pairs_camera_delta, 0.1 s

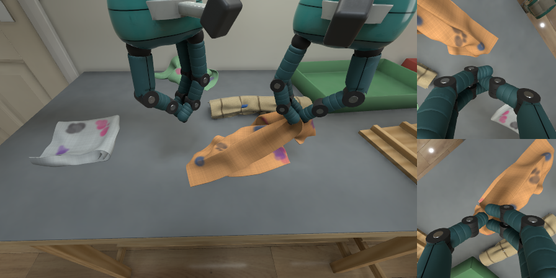R 129 -37 238, -1 71 71, -87 -35 35, 0, tips 0 -6 142, 12 6 145, -12 6 144. L -43 -40 237, 1 70 71, -70 51 -49, 0, tips 0 -2 141, 12 0 143, -12 -2 144. Base. Head 0 45. Camera 265, 0 -71 -71

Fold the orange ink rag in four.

R: position x=+2 y=+5 z=+5 thumb thumb_x=+0 thumb_y=+13 thumb_z=-7 index index_x=+0 index_y=-12 index_z=-6 middle middle_x=+0 middle_y=-10 middle_z=-4 | L: position x=+7 y=+9 z=+5 rotation rx=-0.1 ry=+0.0 rz=+0.0 grip=+7 thumb thumb_x=+0 thumb_y=+23 thumb_z=+3 index index_x=+0 index_y=-19 index_z=+3 middle middle_x=+0 middle_y=-20 middle_z=+2 | base forward=+0 left=+0 turn_left=+0.0
